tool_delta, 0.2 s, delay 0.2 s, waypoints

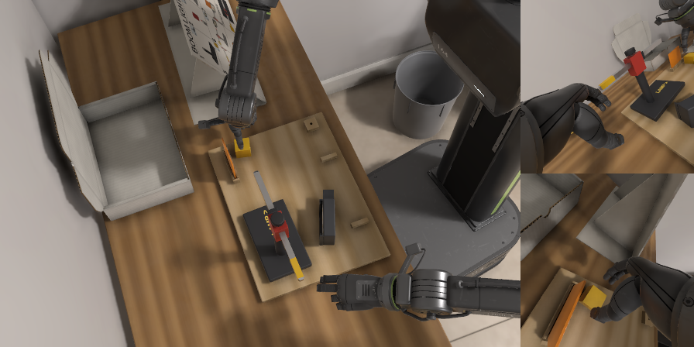R -137 1217 731, 3 97 -25, -9 25 96, 52, tips 13 7 104, 20 71 105, 5 72 105, -8 34 55, -18 32 50. L 70 1140 340, -30 92 24, 95 31 1, 52, tips 13 -7 104, 20 -71 105, 5 -72 105, -9 -34 55, -18 -33 50. Base. Camera 1289, -6 89 46, 100 7 0

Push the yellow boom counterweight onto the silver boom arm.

R499500519500500500491t500508500i500496500m500496499r500500499l500501499 L500500500500500500499t500500500i500500500m500500500r500500500l501500499 B500500500
